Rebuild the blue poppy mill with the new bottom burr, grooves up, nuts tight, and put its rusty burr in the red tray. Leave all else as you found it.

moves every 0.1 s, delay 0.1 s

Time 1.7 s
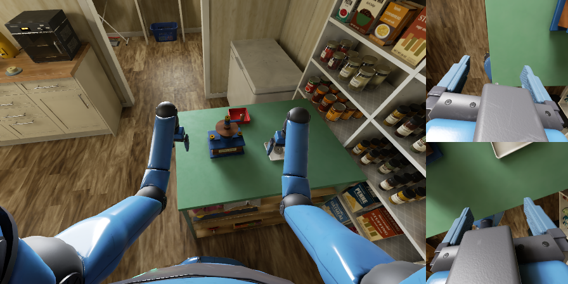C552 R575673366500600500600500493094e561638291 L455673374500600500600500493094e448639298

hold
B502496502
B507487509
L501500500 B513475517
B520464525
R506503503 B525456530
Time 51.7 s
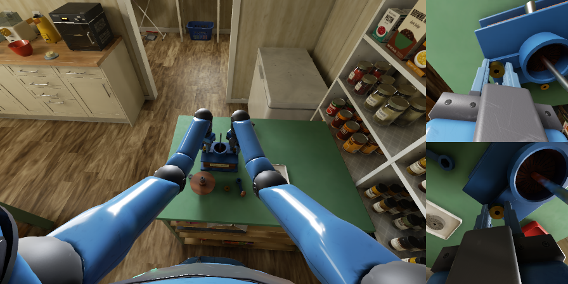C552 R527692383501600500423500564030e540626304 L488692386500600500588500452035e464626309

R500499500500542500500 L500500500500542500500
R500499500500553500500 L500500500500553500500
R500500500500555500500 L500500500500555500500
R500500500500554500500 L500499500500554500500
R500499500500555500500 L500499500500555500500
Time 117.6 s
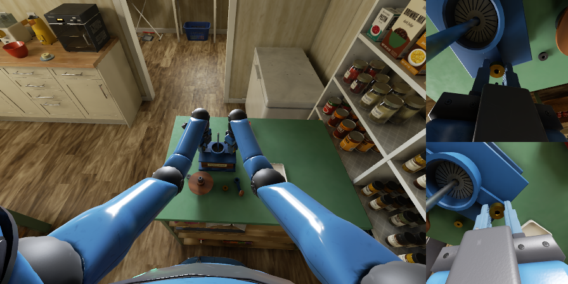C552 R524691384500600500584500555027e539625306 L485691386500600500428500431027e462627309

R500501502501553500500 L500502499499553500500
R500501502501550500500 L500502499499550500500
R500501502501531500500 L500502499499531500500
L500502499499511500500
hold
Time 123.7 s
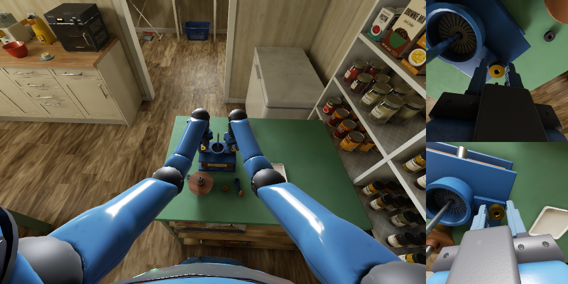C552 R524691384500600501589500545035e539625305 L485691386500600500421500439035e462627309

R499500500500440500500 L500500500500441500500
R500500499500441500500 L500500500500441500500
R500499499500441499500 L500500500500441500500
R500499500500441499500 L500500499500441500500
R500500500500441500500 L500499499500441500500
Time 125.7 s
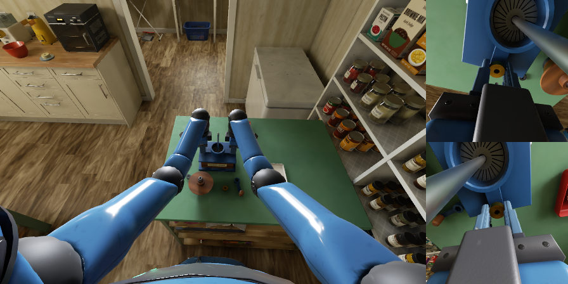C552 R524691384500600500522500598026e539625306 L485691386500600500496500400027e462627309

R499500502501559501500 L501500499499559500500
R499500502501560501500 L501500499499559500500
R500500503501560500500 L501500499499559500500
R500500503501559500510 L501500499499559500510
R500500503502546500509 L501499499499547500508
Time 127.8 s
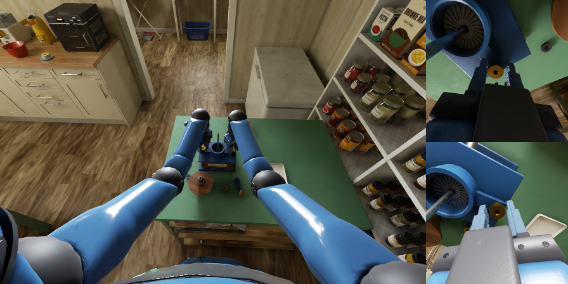C552 R524691384500600500571500571035e539625305 L485691385500600500443500418035e463627309

R500499500500441500500 L500500500500441500500
R500500500500441500500 L500499500500441500500
R500500499500441499500 L500499499500441500500
R500499499500441499500 L500500499500441500500
R500499499500441500500 L500500500500441501500
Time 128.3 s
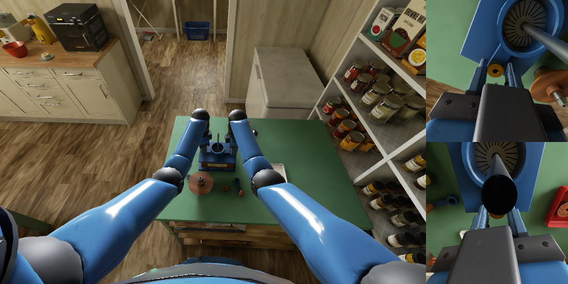C552 R524691383501600500477500597035e539625305 L485691385501600500540499408035e462628309

R500500500500441500500 L500500500500441501500
R500500500500441500500 L500499500500441500500
R500500500500444500481 L500499500500444500481
R500500500500461500500 L500500500500461500500
L500500499
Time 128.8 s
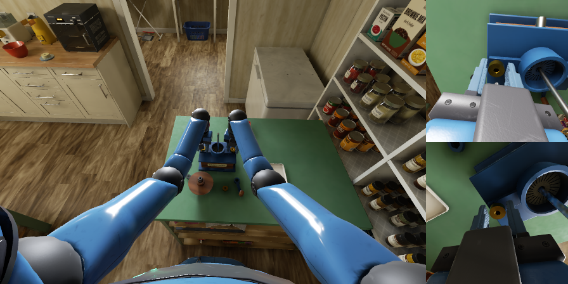C552 R524691383500600500404500527035e539625305 L485691385500600499600500490035e462627309

R500499500500518500500 L500499499500518500500
R500499499500545500500 L500499500500545500500
R500499499500557500500 L501500500500557500500
R500499499500559500500 L501500500500559499500
R500499499500559500500 L501500500500560499500
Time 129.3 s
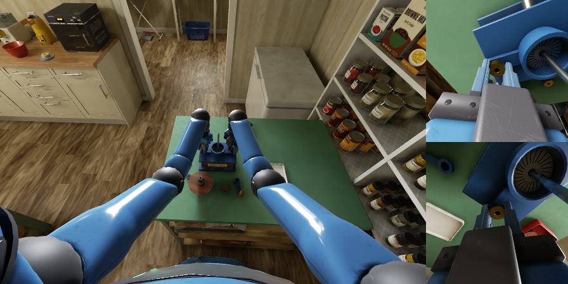C552 R524691383500600500445500583026e539625305 L485691385500600500570500428027e463628309

R500499499501559500500 L502500499500560500500
R500499499501560500500 L502500499500560500500
R500499499501560501500 L502500498500560499500
R500499499501559501500 L503500498500560499500
R501499499501559500500 L503500497499560500500
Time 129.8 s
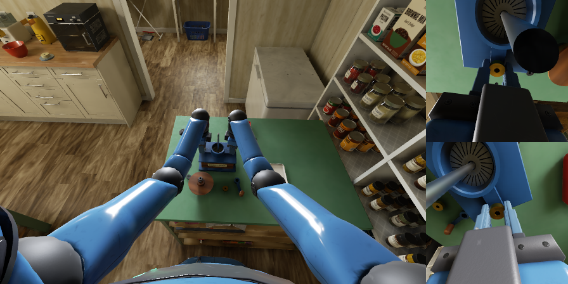C552 R524691383500600500551499586026e539626304 L484691385500600500465500406027e462628308

R501499499500559500500 L503500497499560500500
R501499499500559500500 L502500496499560500500
R500499499501559500500 L502500496499560500500
R501499499501556500510 L502500495499556500510
R501499499501539500509 L501500495499539500508
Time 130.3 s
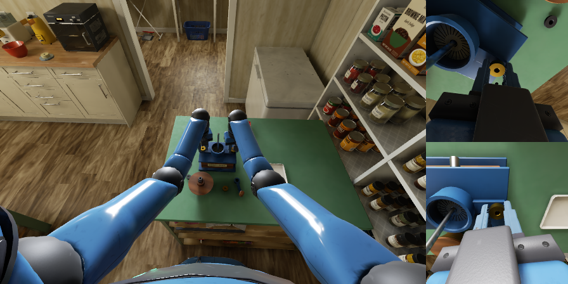C552 R524691383500600500600500493026e539626304 L485691386500600501401500488027e462627308

hold
R501499499500483500500 L501499495499483500500
R500499499500455500500 L501498499500456500500
R500500500500443500500 L500500500500443500500
R500501500500441500500 L499501501500441500500
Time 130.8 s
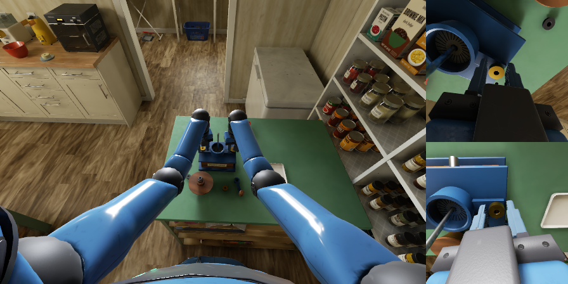C552 R524691384500600501597500523035e539626305 L485691385500600500408500460035e462628309

R500500501500441500500 L499500501500441500500
R499500500500441499500 L500499500500441500500
R500499499500441499500 L500499499500441500500
R500499499500441500500 L500500499500441500500
R500499499500441500500 L500500499500441500500
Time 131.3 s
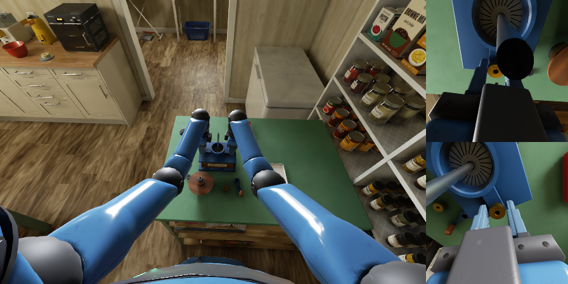C552 R524691383500600501522499598035e539626305 L485691385500600500496500400035e462628308

R500500500500441499500 L500499500500441500500
R500500500500441499500 L500500500500441500500
R500499500500441500500 L500500500500441500500
R500500500499441500500 L500500499500441500500
R500500500500444499481 L500499499500444500481
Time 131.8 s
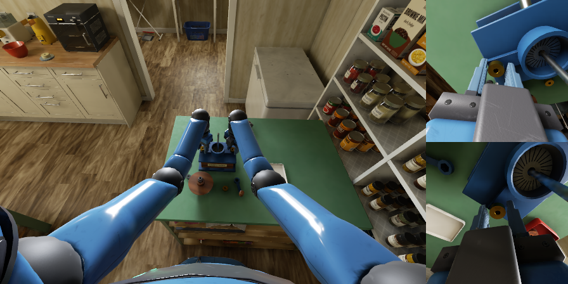C552 R524691383500600500422500562035e539626305 L485691385500600500588500453035e462628308

R500499499500461500500 L500499500500461500500
hold
R500500500500517500500 L500500500500517500500
R500500500500545500500 L500500499500545500500
R501500500500557500500 L500500499500557500500
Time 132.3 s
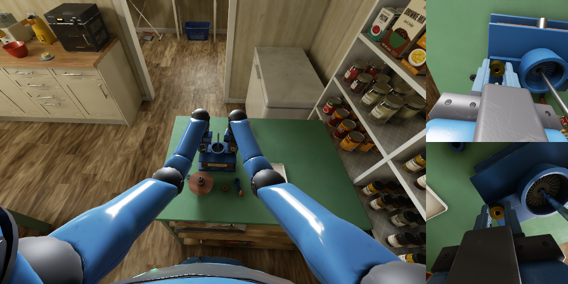C552 R524691383500600500409500541026e539625305 L485691385500600500597500476027e463628309

R501500500500559500500 L501500499499560500500
R501500500501560500500 L501500499499560500500
R501500500500560500500 L501500499500559500500
R501500500500559500500 L502500499500559500500
R501500500501559500500 L502500498499559500500
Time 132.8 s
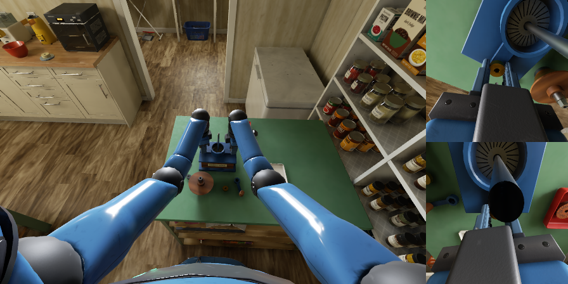C552 R524691383500600500509500600026e539625305 L485691386500600500509500400026e463627309

R501500499501559500500 L502500498499560500500
R501500499500559500500 L502500497499560500500
R501500499500559500500 L502500497499559500500
R501500499501560500500 L502500496499559500500
R501500499501559500500 L502500496499559500500
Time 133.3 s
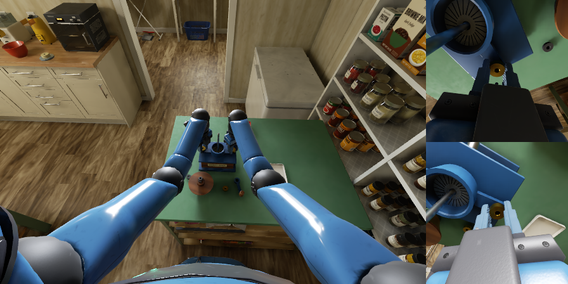C552 R524691383500600500589500546026e539625305 L485691386500600500421500439026e463627308

R501500499500556500510 L501500496499556500510
R501500499500539500509 L501500496499539500508
L501500496499516500500
R501500499500482500500 L501500496499483500500
R500500499500455500500 L500500496499455500500
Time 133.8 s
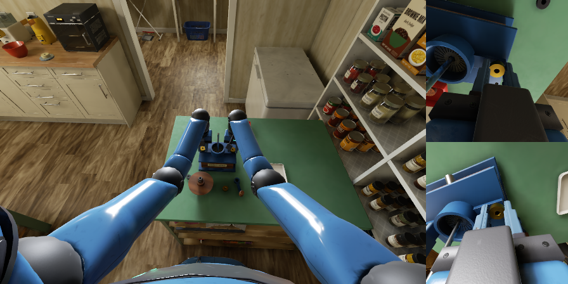C552 R524691383500600500599500483034e539625305 L485691386500600501400500499026e463627308

R500499499500443500500 L501500496499442500500
R500498498500441500500 L501500497499440500500
R500498499500441500500 L500499499500440500500
R500500500500441500500 L500499500500441500500
R500500500500441500500 L500500500500441500500
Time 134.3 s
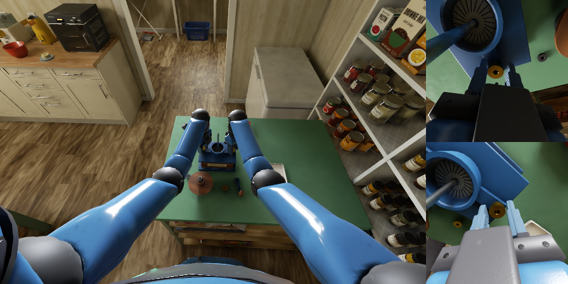C552 R524691384500600500562500578035e539625305 L485691385500600500453500412034e462628309

R500500500500441500500 L500500500500440500500
R500500500500441500500 L500500500500440500500
R500500500500441500500 L500499500500441500500
R500499499500441499500 L500499499500441500500
R500499499500444499481 L500499499500444500481
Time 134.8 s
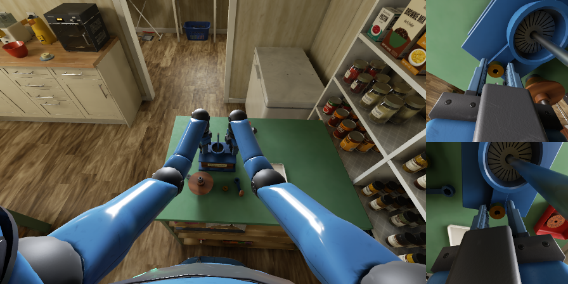C552 R524691383500600500456500590035e539625305 L485692385500600500559500419034e462628309

R499499500500461500500 L500500499500462500500
R500500500500480500500 L500500500500481500500
R500500500500492500500 L500500500500492500500
hold
hold
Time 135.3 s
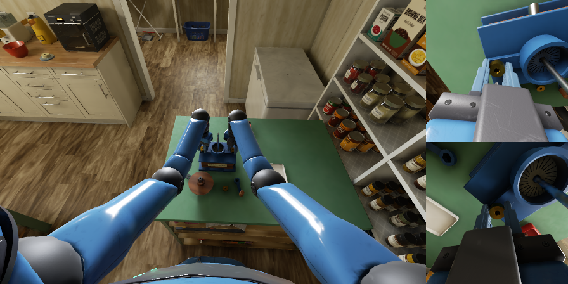C552 R524691383501600500418500558026e539625305 L485692385500600500591500458027e462628308

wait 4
R501500500
hold
hold
R501500500500525500500 L501500499500526500500
R501500500501550501500 L502500499500551500500
R502500500501559501500 L502500499500559500500
R502500500500559500500 L502500499500560500500
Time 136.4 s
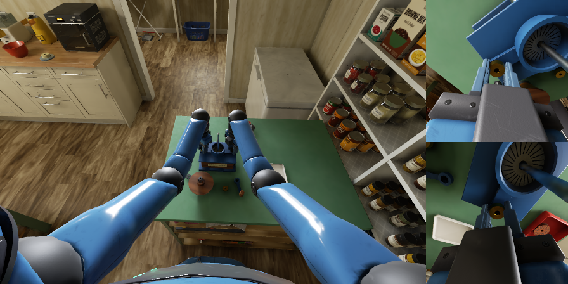C552 R524691383500600500465500594026e539625305 L485692385500600500552500415027e463628309

R501500500501559500500 L502500499500560500500
R501500500501559500500 L502500498500560500500
R501500500501559500500 L503500498500561500500
R502500500501559500500 L503500497500561500500
R502500500501559500500 L503500497500560500500
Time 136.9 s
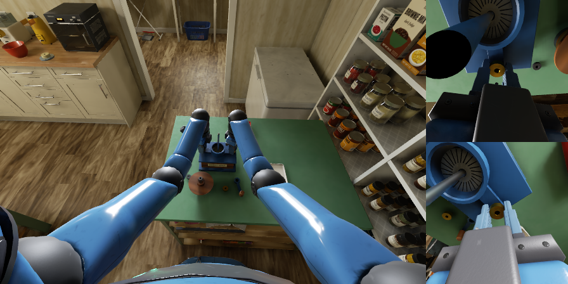C552 R524691383500600500569500573026e539625305 L485692386500600500446500416027e463627309

R502500500501559500500 L503500497499560500500
R502500500501560500500 L502500496499561500500
R502500500501556500510 L502500496499557500510
R502500500501539500509 L502500496499540500508
R502500500501516500500 L501500496499517500500
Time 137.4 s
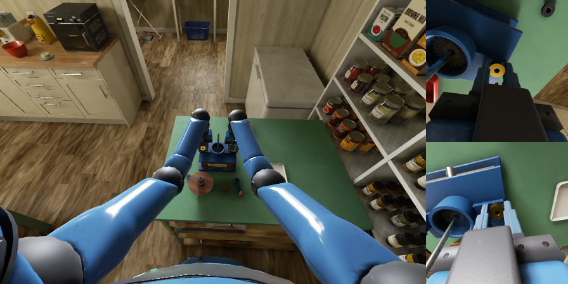C552 R524691383500600500598500482026e539625305 L485692386500600501400500499027e463627308

R502500500501485500500 L501500496499486500500
R500500499501458500500 L501499497500459500500
R499500499500447500500 L500499499500447500500
R499500500500445499500 L499500500500445500500
R499499500500445499500 L499500501500445500500
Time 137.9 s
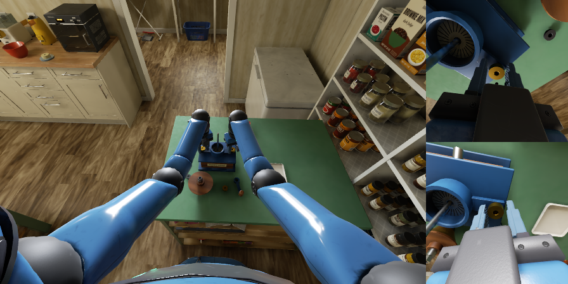C552 R524692384500600500592500539035e539625305 L485692385500600500417500444035e462628309

R500500500500445500500 L500500500500445500500
R500500500500445500500 L500499500500445500500
R501500499500445500500 L500499499500445500500
R500499499500444500500 L500499499500445500500
R500499499500445499500 L500500499500445500500
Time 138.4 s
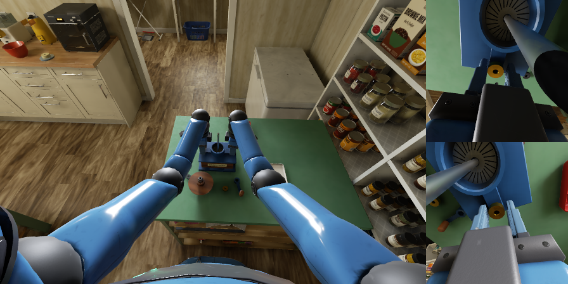C552 R524692384500600500512500599035e539625305 L485692385500600500506500400035e462628308

R500500500500445499500 L500500500500445500500
R500500500500445500500 L500500500500445500500
R500500500500445500500 L500500500500445500500
R500500500500448500481 L500500500500448500481
R500500499500464500500 L500499500500464500500
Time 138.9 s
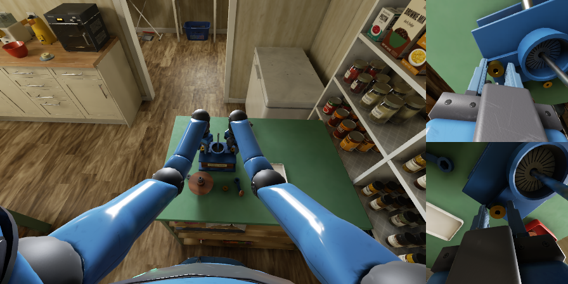C552 R524692384500600500420500560035e539625305 L485692385500600500589500455035e463628308

R500499500500485500500 L500499500500485500500
R500499500500515500500 L500499499500515500500
R501499499500540500500 L500499499500540500500
R501499499500551500500 L501500499499551500500
R501499499500553500500 L502500499499553500500
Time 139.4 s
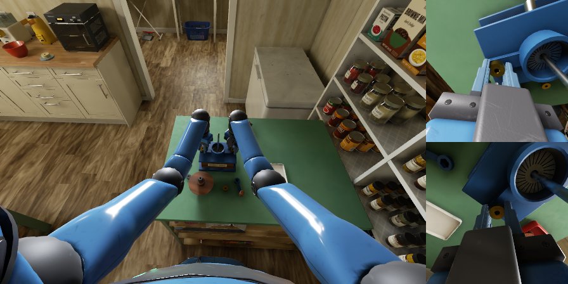C552 R524692383500600500439500579027e539625305 L485692385500600500575500433026e463628308

R501499500500553500500 L502500499500553500500
R500499500500553500500 L502500499500554499500
R500499500500554500500 L502500498499554499500
R500499500501553500500 L503499498499553500500
R500499500501549500500 L502499498500549500500
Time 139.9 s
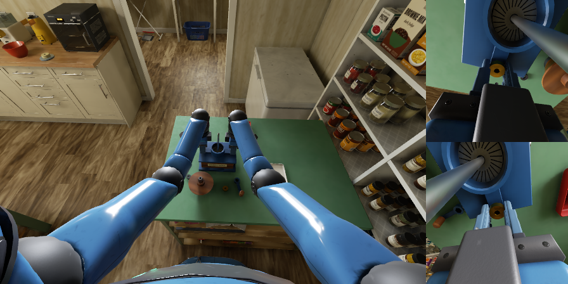C552 R524692383501600500532500595027e539625305 L485692386500600500486500401027e463627309

R501499500501542501500 L501499497500543500500
R501499501501530501500 L500500498499531500500
R501499501500519500500 L500500498499519500500
R501499501500510500500
L500500499500504500500
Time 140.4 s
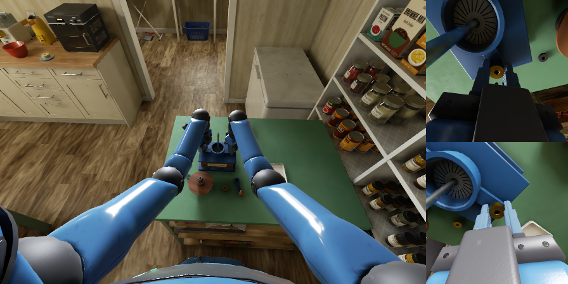C552 R524692383500600500572500569027e539625305 L485692386500600500442500419026e463627309

R501499501501502500500
hold
hold
R500499501500526499500 L500500498499527500500
R500499501500551500500 L500500498499552500500
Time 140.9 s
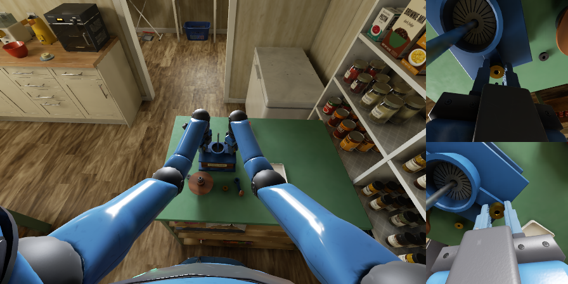C552 R524692383500600500582500557027e539625305 L485692385500600500430500429027e463627309

R501499501501559500500 L499500499500560500500
R501499501501555500519 L500500500500555500519
R501499500500536500500 L500500500500536500500
R501499500500514500500 L501499500500514500500
hold
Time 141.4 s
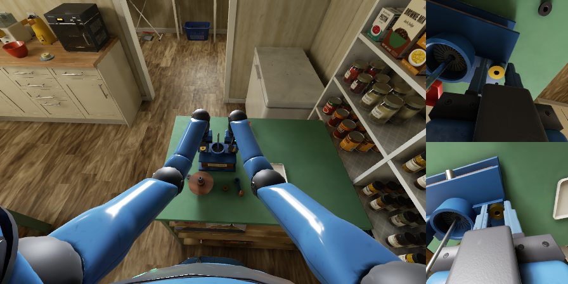C552 R524692384500600500599500486027e539625305 L485692385500600500400500497046e463627309

hold
L500500499
R500499499 L499499499
R500494499 L499492500
R500488498500499500500 L499485499500498499496
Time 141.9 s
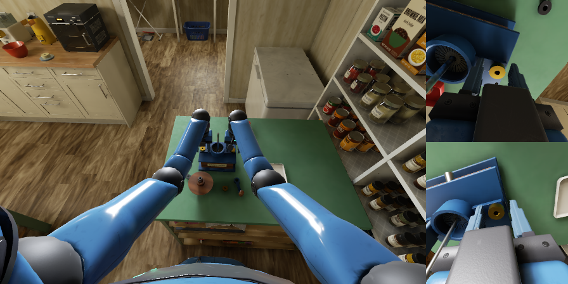C552 R524691384500600501599500485046e539625305 L485691385500600500400500497046e462628309

R502486488501496500500 L499478491503487497500
R504488476501493500503 L498474481506475494500
R505498462501489500500 L496476473507464491500
R506509451502486500500 L495482467507456487500
R507519447502484500500 L495486464506453484500
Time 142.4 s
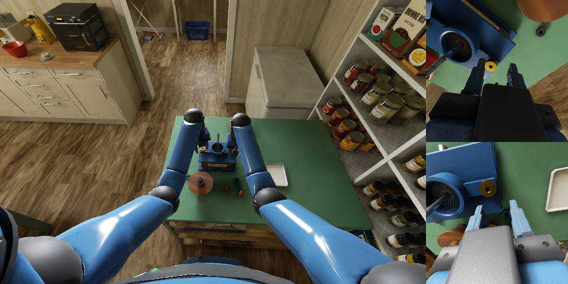C552 R526688368500600503600500501049e542640289 L483679375511599513416516449042e457641292

R508523450502485500500 L495488465505452481500
R506531464501489500500 L495492466503453479500
R503537479501493500500 L495496466500455477500
R501531491 L495499467499456475500
R500520498500499500500 L494502467498456473500
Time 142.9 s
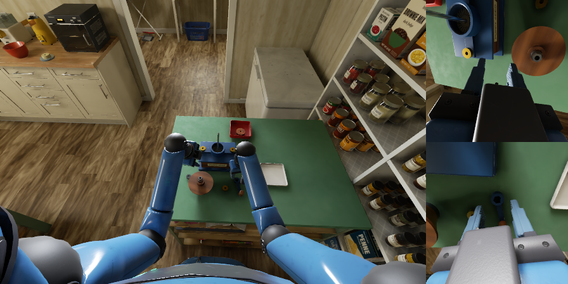C552 R529704352499600506598500519049e545649270 L480675356529589535496538407042e448653263

R500509500 L494505465496458471500
L494507464495461470500
L497510468494463469500
L500513474493467469500
L503514487495479479500
